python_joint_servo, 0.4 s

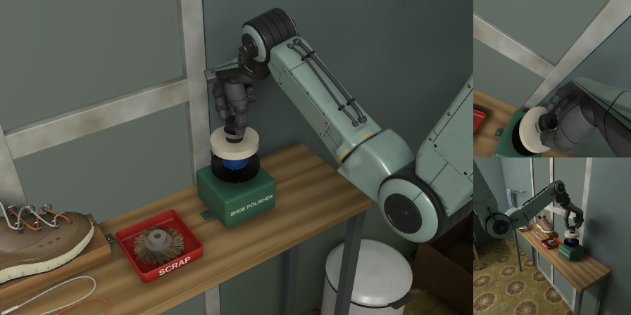R joints -4 11 106 -11 -82 16, 639 14 223, 0 -1 -100, 97 -25 0, 42, tips 19 26 148, 31 87 150, 8 86 149, -13 49 79. Torso joints 787. Camera -111 525 827, 65 -45 -61, -58 -82 -2
arm.servo_j([-0.063, 0.194, 1.856, -0.197, -1.431, 0.283])
arm.gripper.move(0.042)
arm.move_thumb(0.019, 0.026, 0.148)
arm.move_index(0.031, 0.087, 0.150)
arm.move_middle(0.008, 0.086, 0.149)
arm.move_ring(-0.013, 0.049, 0.079)
torso.move(0.787)

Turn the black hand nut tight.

arm.servo_j([0.094, 0.228, 1.809, 0.240, -1.437, -0.358])
arm.move_thumb(0.020, 0.025, 0.148)
arm.move_middle(0.008, 0.087, 0.149)
